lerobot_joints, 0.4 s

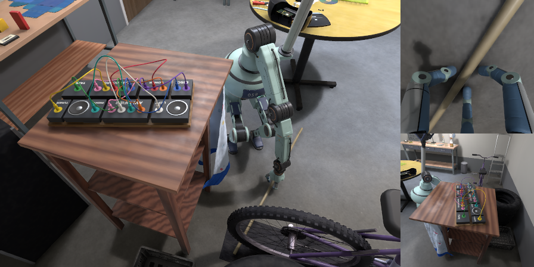R joints -11 115 37 -10 15 -26, 363 96 16, 0 0 -100, 69 72 0, 46, tips 0 -31 147, 26 16 147, -27 15 147. Torso joints 15. Base. Camera 1029 -449 1478, -63 7 -77, 17 98 -5
{"j1.pos": -10.7, "j2.pos": 115.3, "j3.pos": 36.6, "j4.pos": -10.1, "j5.pos": 14.8, "j6.pos": -25.8, "grip.pos": 32, "thumb_x.pos": 0.0, "thumb_y.pos": -31.0, "thumb_z.pos": 146.6, "index_x.pos": 26.3, "index_y.pos": 15.8, "index_z.pos": 146.7, "middle_x.pos": -27.1, "middle_y.pos": 15.4, "middle_z.pos": 146.8, "t1.pos": 15.4, "forward.pos": 0.0, "left.pos": 0.0, "turn_left.pos": 0.0}

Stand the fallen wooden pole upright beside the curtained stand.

{"j1.pos": -10.8, "j2.pos": 115.3, "j3.pos": 36.5, "j4.pos": -10.3, "j5.pos": 14.7, "j6.pos": -25.6, "grip.pos": 25, "thumb_x.pos": 0.0, "thumb_y.pos": -26.0, "thumb_z.pos": 146.6, "index_x.pos": 22.3, "index_y.pos": 12.8, "index_z.pos": 146.7, "middle_x.pos": -22.1, "middle_y.pos": 12.4, "middle_z.pos": 146.8, "t1.pos": 15.4, "forward.pos": 0.0, "left.pos": 0.0, "turn_left.pos": 0.0}
